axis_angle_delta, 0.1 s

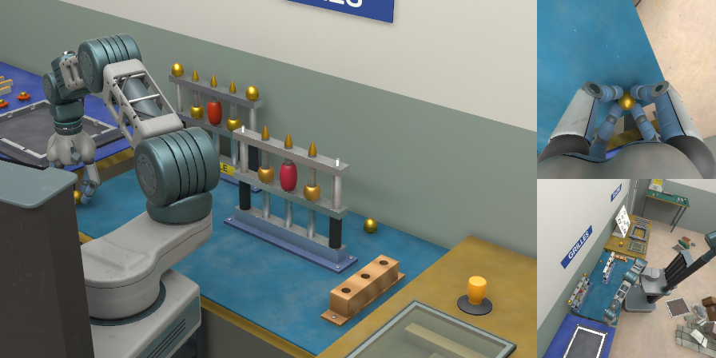R 471 415 820, 0 0 -100, -1 100 0, 24, tips 0 -21 158, 22 0 158, 0 22 158, -22 0 158. Base. Camera -829 -721 1709, 80 40 -45, 45 -90 -1

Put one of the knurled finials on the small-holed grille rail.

position: 0.0 0.0 0.0; rotation: -0.98 0.16 -0.14 0.2; gripper: 0.9; thumb: 0.0 0.6 -0.3; index: -0.8 0.0 -0.4; middle: 0.0 -0.9 -0.4; ring: 0.7 0.0 -0.4
base: 0.0 0.0 0.0
